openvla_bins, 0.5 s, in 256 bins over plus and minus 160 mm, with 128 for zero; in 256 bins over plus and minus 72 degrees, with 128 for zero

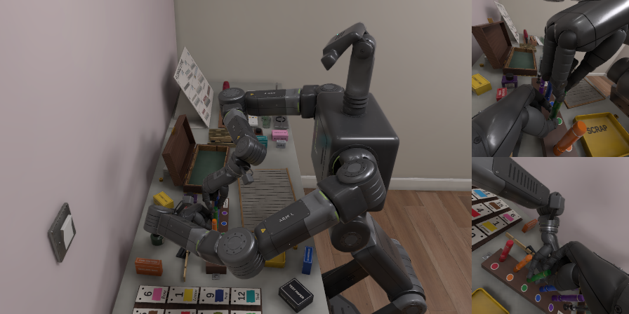R -63 157 1257, -2 83 55, -100 3 -8, 0, tips 7 38 124, 24 55 126, 7 45 72, -10 40 64, -21 40 58. L -68 222 1301, 73 57 37, -1 55 -83, 3, tips 15 -34 124, 16 -59 125, 7 -45 63, -10 -43 56, -22 -42 51. Base. Camera 980, 2 -83 -56

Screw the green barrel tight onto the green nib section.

128 128 128 128 128 128 1 133 127 126 124 128 128 128 128 128 128 128 128 128 128 128 128 128 128 128 128 128 0 128 128 128 128 128 128 128 128 128 128 128 128 128 128 128 128 128 128
